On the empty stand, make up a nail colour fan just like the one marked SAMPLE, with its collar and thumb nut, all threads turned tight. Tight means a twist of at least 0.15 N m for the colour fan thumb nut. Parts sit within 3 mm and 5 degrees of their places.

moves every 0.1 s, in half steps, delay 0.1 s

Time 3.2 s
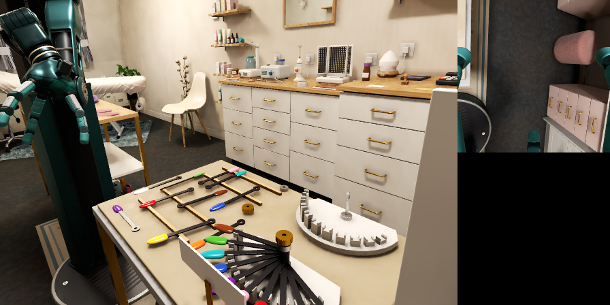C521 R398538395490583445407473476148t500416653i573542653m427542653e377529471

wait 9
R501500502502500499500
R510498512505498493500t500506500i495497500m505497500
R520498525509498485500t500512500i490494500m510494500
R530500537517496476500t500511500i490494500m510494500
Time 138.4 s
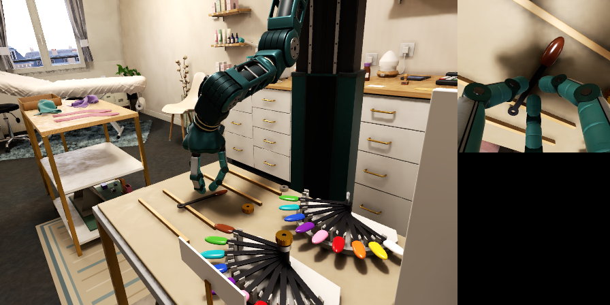C521 R478582407494600496560500420015t500484653i514508653m486508652e529505446

R497514494
R499512499
R500508500
R500504500
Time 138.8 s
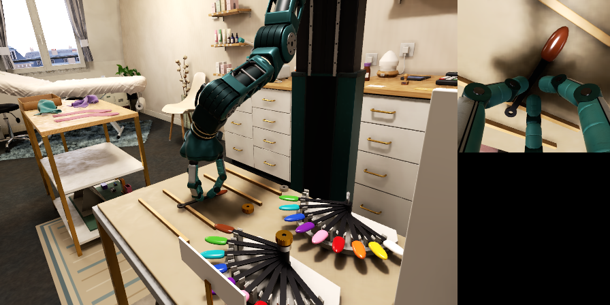C521 R478585405494600496561500420015t500484653i514508653m486508652e528504444

R500502500
hold
hold
R500502500
hold
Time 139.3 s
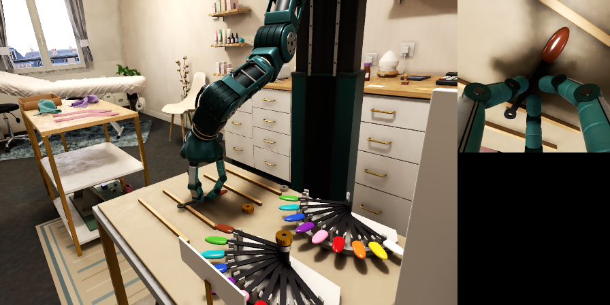C521 R478586405494600496560500420015t500484653i514508653m486508652e528504444

hold
hold
Rt500505500i495497500m504498500
hold
Rt500505500i495497500m504498500
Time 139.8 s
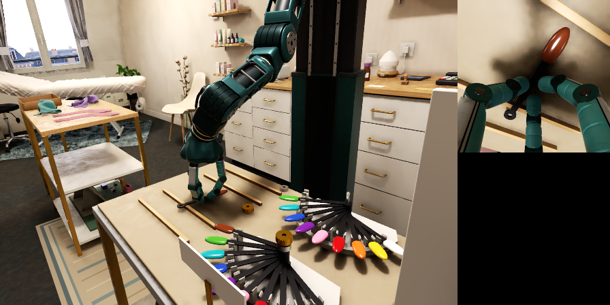C521 R478586405494600496560500420011t500486653i512507653m488507652e528503444

Rt500505500i495497500m504498500
Rt500500499i495497500m505497500
Rt500499499i494497499
Rm506497499
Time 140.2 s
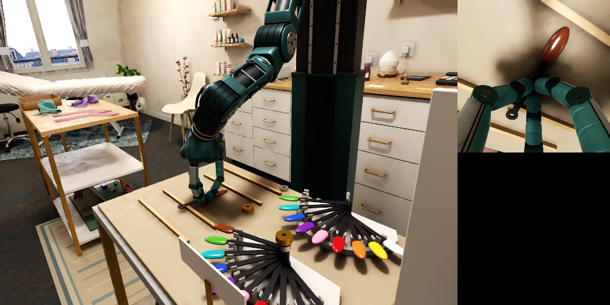C521 R478586405494600496561500420003t500489652i508505654m491505653e528503444

Rt500504499i495497496m504498497
Rt500508498i491495494m507496495
Rt500510496i488493492m511494492
R499500501
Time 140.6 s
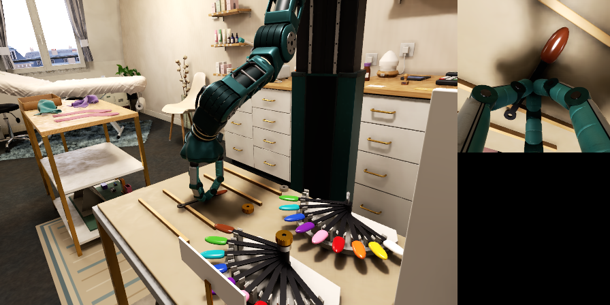C521 R478586405494600496560500420000t500491652i506504653m493504652e528504444

R499496501
R500488500
R500480500
R500482500
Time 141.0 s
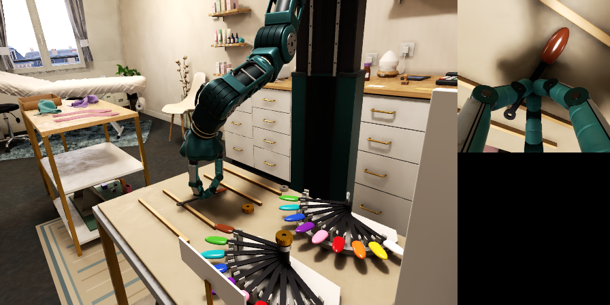C521 R478584405494600496560500420000t500491652i506503653m493504652e528504444

hold
hold
R500500500
hold
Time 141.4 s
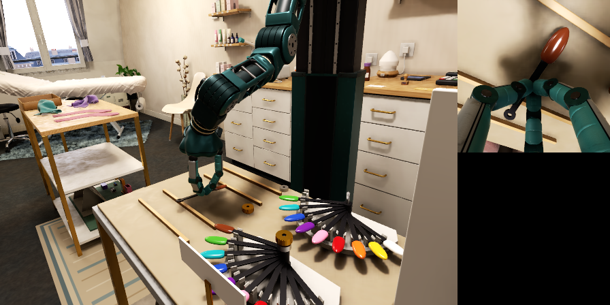C521 R478582406494600496560500420000t500491652i506503653m493504652e529505445

R506490497500496500500
R514472495499488501500
R530460488494472508500
R553458483487454518500
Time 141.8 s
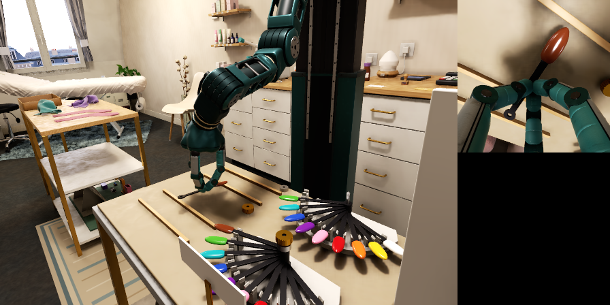C521 R480578404493600494566500425000t500491652i506503653m493504652e531506447

R571460476484438524500
R584464472484426524500
R590468467490420521500
R590474464498416518500
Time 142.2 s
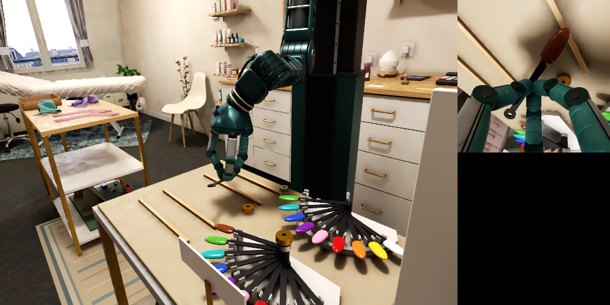C521 R496569398484596478593507464000t500491652i506503653m493504652e546514463

R590480461505416517500
R593484461508416514500
R591488463512416510500
R587492464523418503500
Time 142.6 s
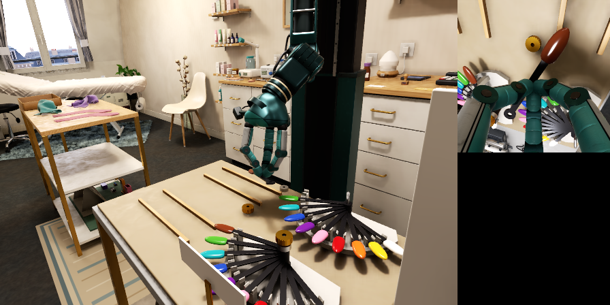C521 R518565389489596474592520534000t500491652i506503653m493504652e553516474

R579496464533426499500
R569498465535434497500
R556506472530446494500
R540512478520462495500
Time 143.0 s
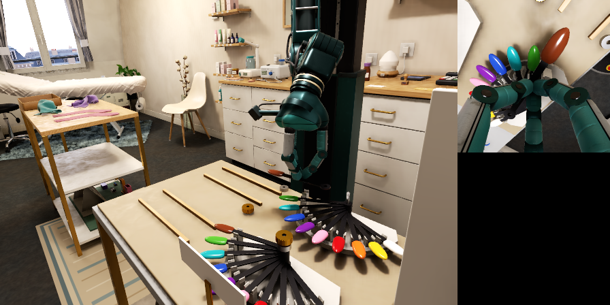C521 R532564383498600493567507574000t500491652i506503653m493504652e553516467

R526512489510478499500
R511504497501490499500
hold
hold
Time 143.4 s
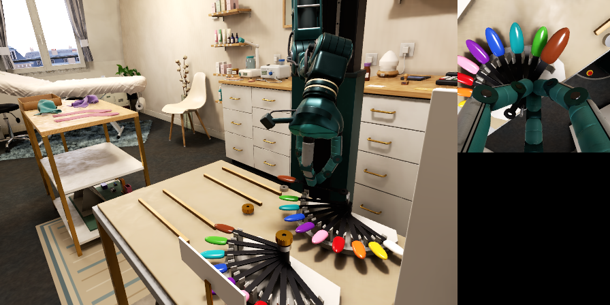C521 R537566381500600500555500583000t500491652i506503653m493504652e553514461

hold
R510500510494500503500
R522500520487500507500
R522504520487500507500
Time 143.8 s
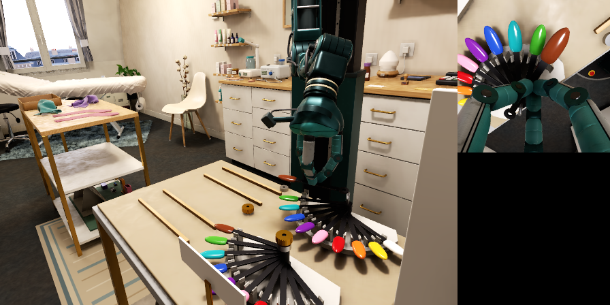C521 R539566383497600495555506583000t500491652i506503653m493504652e554516467

R515506516490500504500
R508508509
R501510501
R500508497500500500500
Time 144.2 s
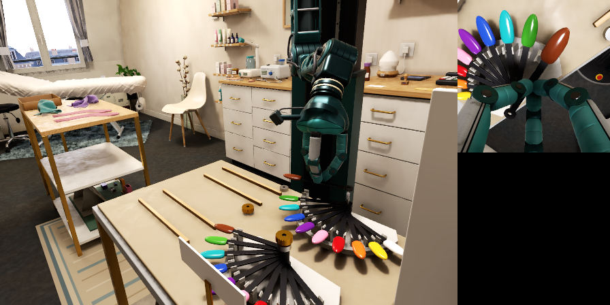C521 R541568385496599490555510583000t500491652i506503653m493504652e554516471

hold
hold
hold
hold
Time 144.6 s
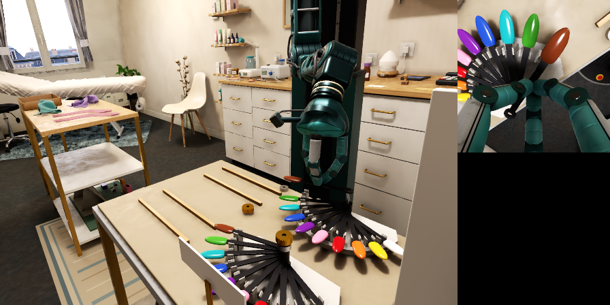C521 R541568385495599490555511583000t500491652i506503653m493504652e554516471

R500500500499498501500
R500502500
R500504500
R499506501
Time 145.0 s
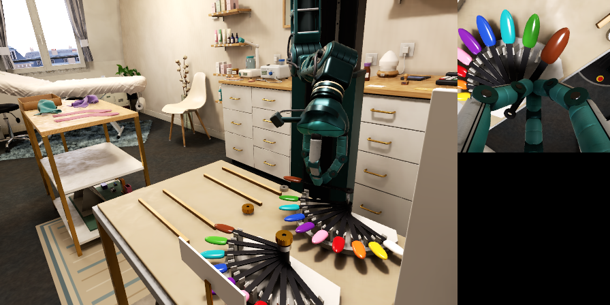C521 R541569385495599490554511583000t500491652i506503653m493504652e554516472

R499506501
R500506500
hold
hold
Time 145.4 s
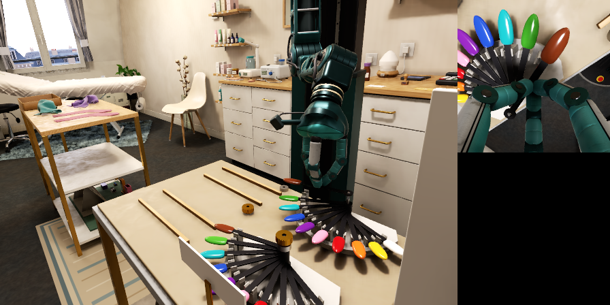C521 R541570385495599490554511583000t500491652i506503653m494504652e554516472

hold
R500514500
R500528500
R500524500
R500512500
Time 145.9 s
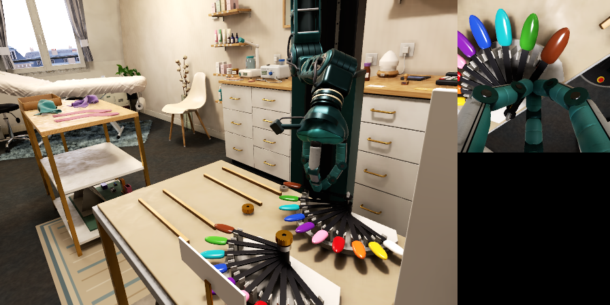C521 R541573385495599490554511583000t500491652i506503653m494504652e554516471

hold
R501502501
hold
hold
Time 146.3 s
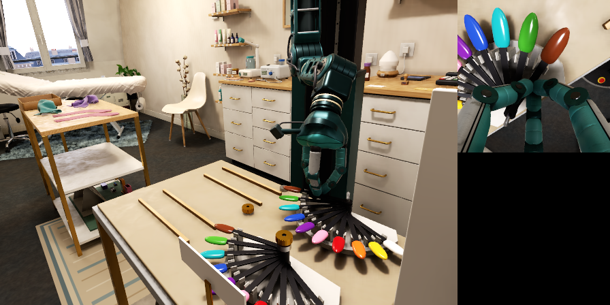C521 R541575385495599490554511583000t500491652i506503653m494504652e554516472

Rm510495494
Rt500503497i495497495m504498496
R500498500t500493499i506504498m493504499
Rt500486501i514508500m486508501
Rt500485501i514508501
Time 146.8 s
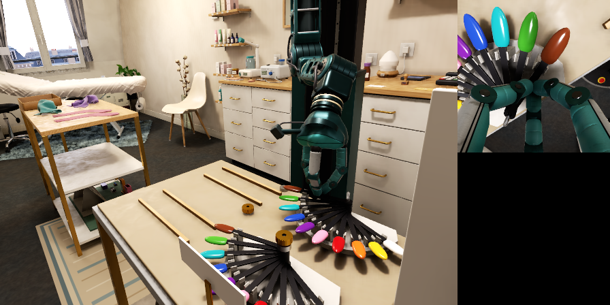C521 R541574385495599490554511583005t500488651i508505651m491505650e554516472

Rt500491501
hold
Rm498501500
hold
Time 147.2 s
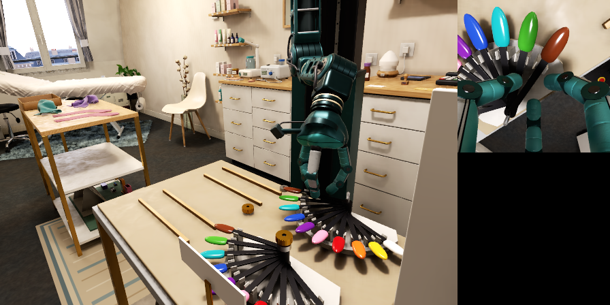C521 R541574385495599490554511583031t500476652i520512652m480512653e554516472

R500498500
R499492501499502499500
R494478511499514496500
R489466527497528494500
R481472546497552491500
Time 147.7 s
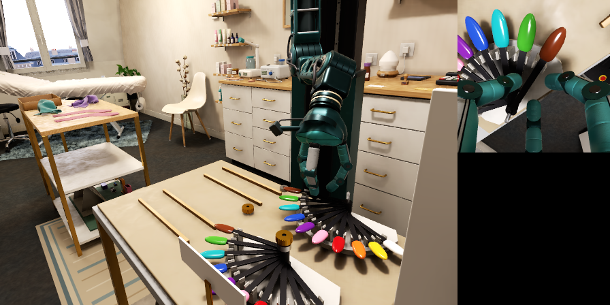C521 R541571387496599489560511579032t500475652i521512652m479512653e554516474

R473486564497574489500
R469506574497586489500
R466520577500590492500
R467532570509588492500
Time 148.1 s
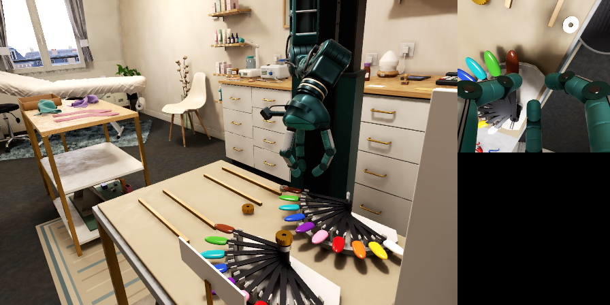C521 R535570401498599488594506534032t500475652i521512652m479512653e555517480

R470540562517578492500
R479544545517556495500
R488540528513534496500
R494524514507516499500
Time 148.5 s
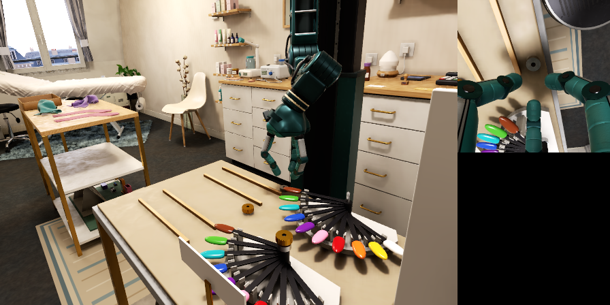C521 R530577412499600497599500488032t500475652i521512652m479512653e554517478

R498508504
hold
hold
R499506499500512500500
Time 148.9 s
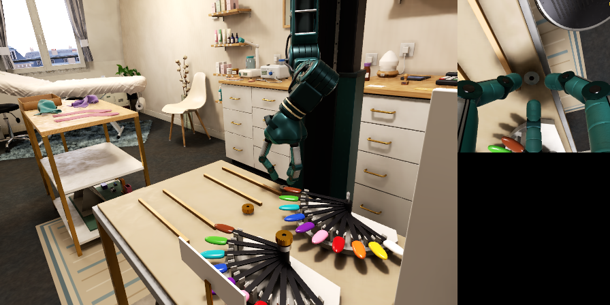C521 R529580414500600500598500480032t500475652i521512652m479512653e554517476

R496514498501524499500
R494516500501526499500
R496516501500524500500
R497518500500516500500
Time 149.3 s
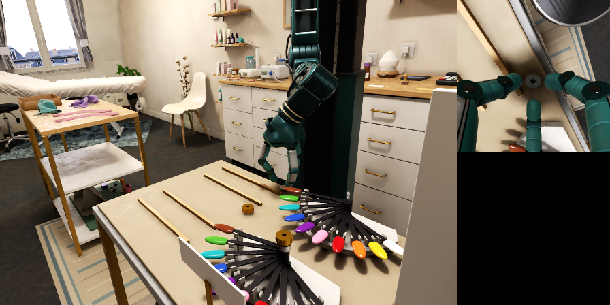C521 R529582414500600500594500467032t500475652i521512652m479512653e554516473

R500518500
R501516501
R500512500
R500506500
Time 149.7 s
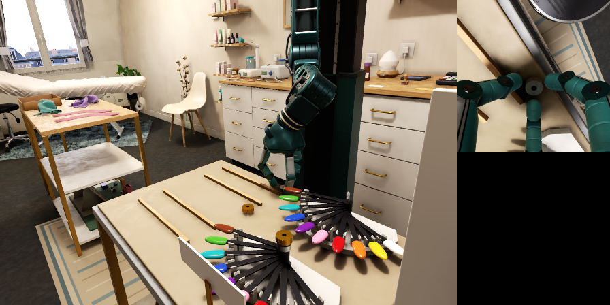C521 R528587414500600500592500460032t500475652i521512652m479512653e553516471

hold
R500500500
hold
Rt500503500i498499500m503498500
Rt500505500i496498500m504497500
Rt500505500
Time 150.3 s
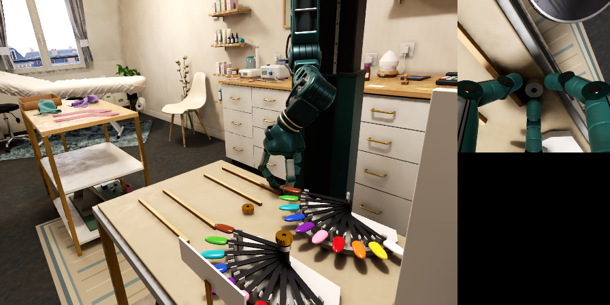C521 R528587414500600500592500461030t500477652i520511652m480512653e553516471

Rt500505500i496498500m505497500
Rt500505500i496498500m505497500
Rt500505500i496498500m505497500
Rt500503500i496497500m505497500
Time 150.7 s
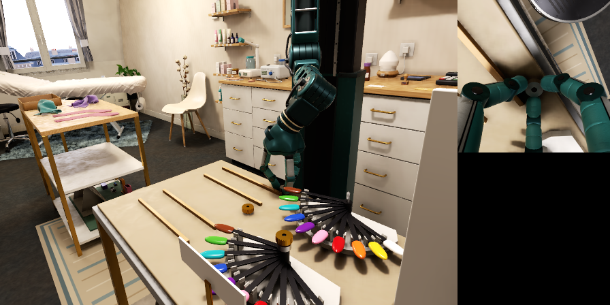C521 R528587414500600500592500461019t500483653i516509653m484509653e553516471

Rt500503498i496498498m505497497
Rt500505497i493496496m508495495
hold
R500500500
R500490500t500503499i496497498m505497498
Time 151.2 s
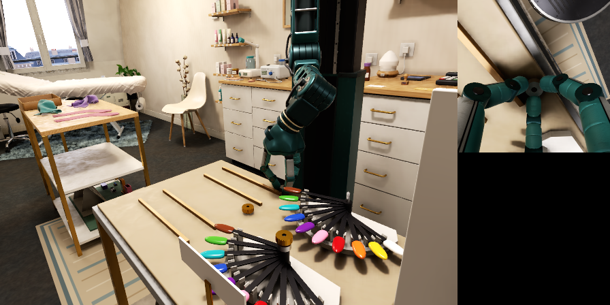C521 R528587414500600500592500461017t500484652i515509652m486508652e553516471

R500480500
R500486500
hold
hold
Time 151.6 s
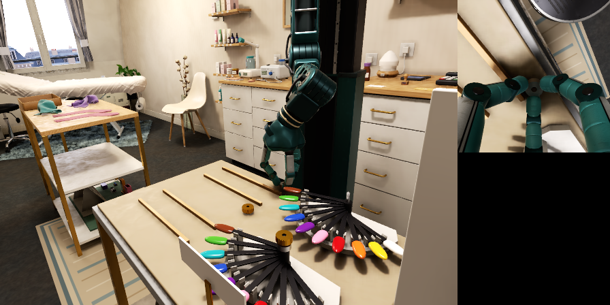C521 R528584414500600500592500461017t500483653i515509652m485508653e553516472

R506476492497500500500
R512450480491498503500
R526438458479494507500
R542436437467490509500t500504498i495497497m505497497
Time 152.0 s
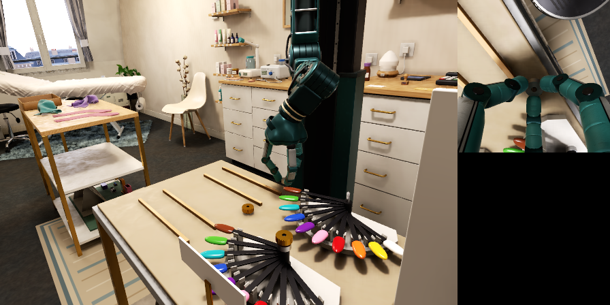C521 R530579412499600497592500461017t500483653i515509652m485508653e554516472

R553440419472488505500t500505498i494496497m506496497
R559448405483486500500
R560460395496484498500i494496497
R560474395507484496500i494496497
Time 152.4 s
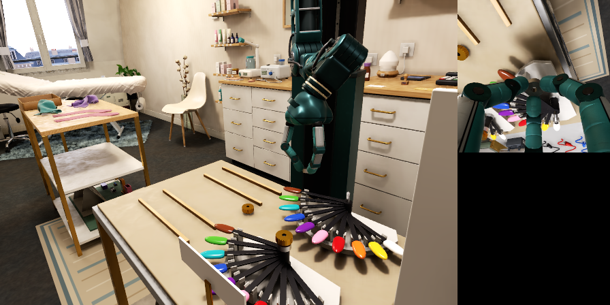C521 R540566395496597478595497470017t500484652i515509652m485508653e555516467

R553488408521488496500i494496497
R544500425533490497500
R531512448528492498500
R518524469516494499500
